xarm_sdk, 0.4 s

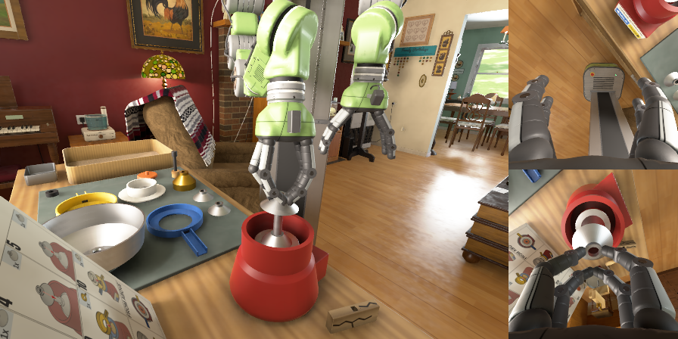R 581 -36 211, 18 5 -98, -30 95 -1, 20, tips 18 -17 146, 18 19 146, -18 5 146, -18 -6 145. L 369 124 244, 0 0 -100, 0 -100 0, 126, tips 18 74 147, 18 -74 147, -18 -74 147, -18 74 147. Base. Camera 975 -39 395, -93 -11 -34, -13 99 4
right.set_servo_cartesian([581.0, -35.9, 211.2, -179.7, 10.9, -162.2])
right.set_gripper_position(133)
right.move_thumb(18.0, -16.8, 146.2)
right.move_index(18.4, 18.9, 146.4)
right.move_middle(-18.4, 5.1, 145.5)
right.move_ring(-18.4, -5.5, 145.4)
left.set_servo_cartesian([369.1, 124.1, 244.3, 180.0, 0.1, 0.0])
left.set_gripper_position(850)
left.move_thumb(18.4, 74.0, 146.6)
left.move_index(18.4, -74.1, 146.5)
left.move_middle(-18.4, -74.1, 146.5)
left.move_ring(-18.4, 74.1, 146.5)
base.move(0.0, 0.0, 0.0)

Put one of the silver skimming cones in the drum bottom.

right.set_servo_cartesian([581.6, -35.8, 199.5, -179.8, 11.4, -162.3])
right.set_gripper_position(36)
right.move_thumb(18.1, -3.3, 140.8)
right.move_index(18.4, -1.3, 138.4)
right.move_middle(-18.4, -11.3, 136.7)
right.move_ring(-18.4, 10.9, 136.5)
left.set_servo_cartesian([368.7, 123.6, 244.4, 180.0, 0.0, 0.0])
